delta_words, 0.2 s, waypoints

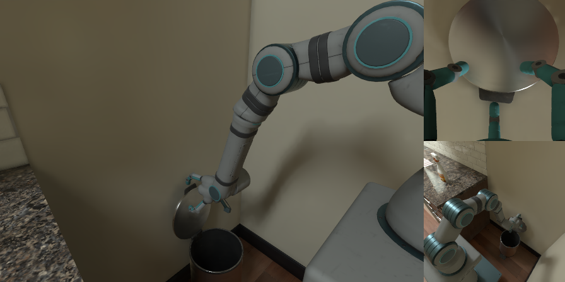R -73 611 837, -55 62 56, -82 -29 -49, 104, tips 0 -62 179, 54 31 179, -54 31 179. Camera 1197, 0 39 92, 100 1 0

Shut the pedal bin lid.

R left 1 down 20 away 2 tipaway 0 open 1t500500500i500500500m500500500
